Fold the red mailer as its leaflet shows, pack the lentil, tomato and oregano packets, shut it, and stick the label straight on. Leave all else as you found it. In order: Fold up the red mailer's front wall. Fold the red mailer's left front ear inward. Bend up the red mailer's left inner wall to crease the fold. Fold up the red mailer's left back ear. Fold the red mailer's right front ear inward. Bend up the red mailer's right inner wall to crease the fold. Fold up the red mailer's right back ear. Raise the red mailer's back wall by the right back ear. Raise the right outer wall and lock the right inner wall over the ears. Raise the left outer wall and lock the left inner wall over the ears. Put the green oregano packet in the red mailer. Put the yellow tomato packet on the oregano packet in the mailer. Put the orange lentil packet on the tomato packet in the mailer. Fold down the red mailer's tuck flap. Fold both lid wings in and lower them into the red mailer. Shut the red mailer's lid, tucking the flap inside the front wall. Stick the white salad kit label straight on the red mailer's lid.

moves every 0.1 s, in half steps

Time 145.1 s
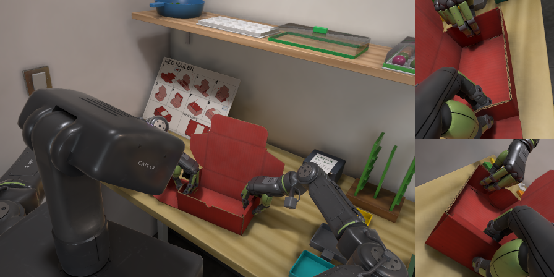C530 R540666439479597513415475547006t516534624i524554624m507554624r490544556l478542551e582624350 L492666456496598482401499514000t512460623i522451624m506447625r489457556l478458551e406614430

R502498494509500519500
R502502496507502515500
R500506498503502508500
R498512498
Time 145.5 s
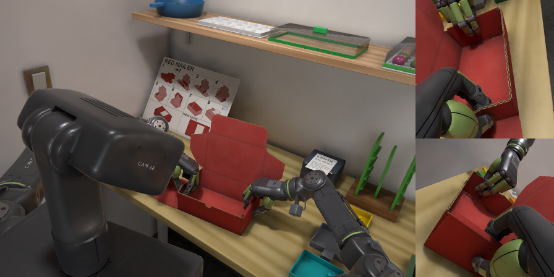C530 R541666438471594518418466546006t516533624i524554624m507554624r490544557l478542551e583628347 L492666456496598482401499514000t512460623i522451624m506447625r489457556l478458551e406614430

R498518498500500502500
R500524500
R500528500
R500534500
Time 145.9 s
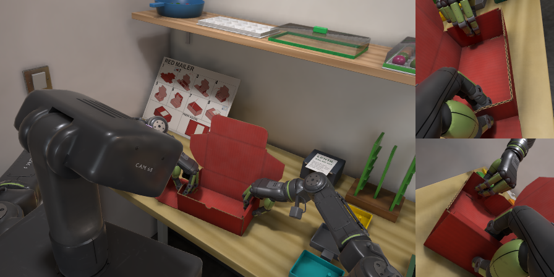C530 R541667438471594520418465545006t516533624i524554624m507554624r490544557l478542551e583629347 L492666455497598483401499514000t512460623i522451624m506447625r489457556l478458551e407614430

R500540500
R500546500
R498548500
R498550500
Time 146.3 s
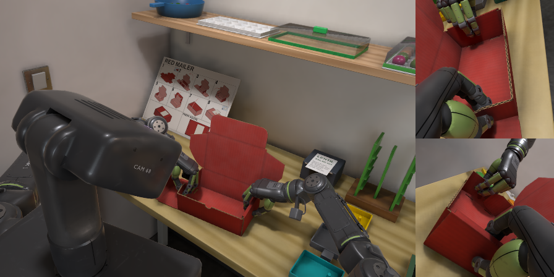C530 R541667438471593521418464544006t516533624i524554624m507554624r490544557l478542551e583630347 L491666455497598483401499514000t512460623i522450624m506447625r489457556l478458551e407614430

hold
hold
hold
R498552500
R498552500488500501500t500514496i499496499m499496498
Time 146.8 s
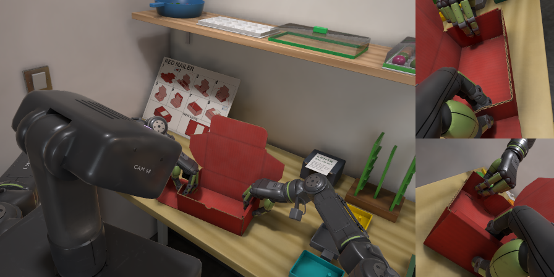C530 R541667439471593521418464544006t516533624i524554624m507554624r490544557l478542551e583630347 L491666455497598483401499514000t512460623i522450624m506447625r489457556l478458551e407614430

R498554498
R498556498488500499500
hold
R498558498486502499500
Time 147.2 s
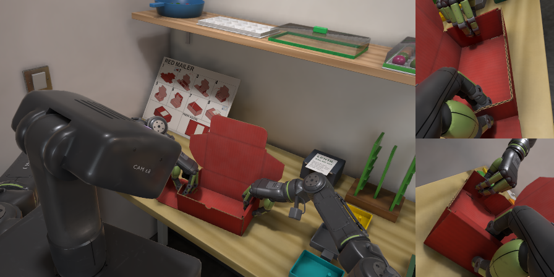C530 R541667439472594521417466544006t516534624i524554625m506554624r490544557l478542551e583630347 L491666455497598483401499514000t512460623i522450624m506447625r489457556l478458551e407614430

R498560496t500513496
R498560496488500499500
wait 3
Rt500511497i499497499m500497499
Rt500510498i499498499m500498499
R498560494t500509498
R501562492t500508498m500498499
hold
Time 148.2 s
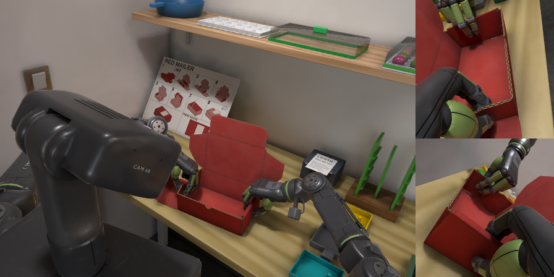C530 R541667439473594521417466545006t516534624i523555625m506555625r490545557l478542551e583629347 L491666455497598483401499514000t512460623i522450624m506447625r489457556l478458551e407614430

R501562490m500498499
Rt499507498i500498499
R501562490
Rl501499500
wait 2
R501560490t500503500i500499500m500499500r500499500
R501556490t500499500i499500500m500499500r500500501l500501500
R501550492t500498500i500502500m500502500r500500501 L502502502
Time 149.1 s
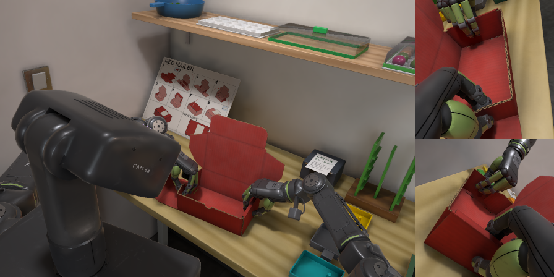C530 R541667438473594521417466545007t516534624i524555625m507556625r490545557l478541551e583629346 L491666455497598483401499514000t512460623i522450624m506447625r489457556l478458551e407614430

R501544492r500499500 L502502502
R501536492r500500499e495502508 L502506502
R500530494 L502512502
R500522494t500502500 L500516502
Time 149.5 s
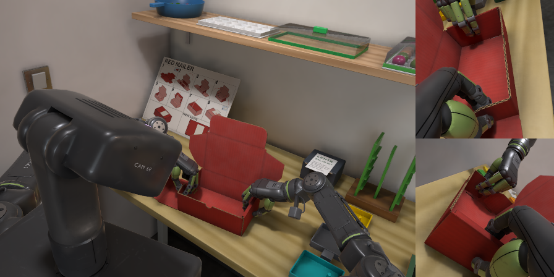C530 R541667438473594520417467545011t516532624i524557625m507558625r490545558l478542551e583628346 L491667456497598482401499514000t512460623i522450624m506447625r489457556l478458551e407615430

R500516494 L500520500
R500510496r500499500 L498522500
R500504498 L498522500
R500502498 L498522500t509460476i496518490
